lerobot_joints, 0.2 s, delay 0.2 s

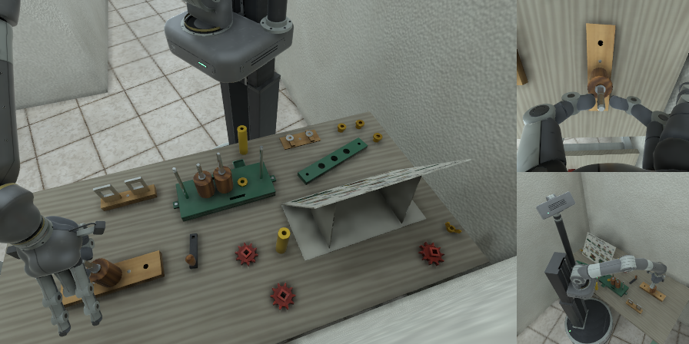R joints -2 61 26 78 -43 53 -37, 683 222 150, 3 5 -100, 51 86 6, 21, tips 0 -24 157, 30 125 157, 0 21 159, -30 125 157. Torso joints 878. Base. Camera 540 627 781, -42 -38 -83, -67 74 0
{"j1.pos": -2.2, "j2.pos": 60.5, "j3.pos": 26.2, "j4.pos": 78.4, "j5.pos": -43.2, "j6.pos": 52.8, "j7.pos": -36.6, "grip.pos": 14, "thumb_x.pos": 0.0, "thumb_y.pos": -23.9, "thumb_z.pos": 157.4, "index_x.pos": 30.3, "index_y.pos": 124.6, "index_z.pos": 156.9, "middle_x.pos": 0.0, "middle_y.pos": 20.8, "middle_z.pos": 159.2, "ring_x.pos": -30.3, "ring_y.pos": 125.1, "ring_z.pos": 156.6, "t1.pos": 877.7, "forward.pos": 0.0, "left.pos": 0.0, "turn_left.pos": 0.0}

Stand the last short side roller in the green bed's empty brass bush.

{"j1.pos": -2.6, "j2.pos": 62.8, "j3.pos": 25.4, "j4.pos": 77.8, "j5.pos": -43.4, "j6.pos": 50.5, "j7.pos": -35.7, "grip.pos": 7, "thumb_x.pos": 0.0, "thumb_y.pos": -19.4, "thumb_z.pos": 158.2, "index_x.pos": 30.3, "index_y.pos": 124.8, "index_z.pos": 157.0, "middle_x.pos": 0.0, "middle_y.pos": 14.5, "middle_z.pos": 159.9, "ring_x.pos": -30.3, "ring_y.pos": 125.1, "ring_z.pos": 156.7, "t1.pos": 877.8, "forward.pos": -0.2, "left.pos": 0.0, "turn_left.pos": 0.0}
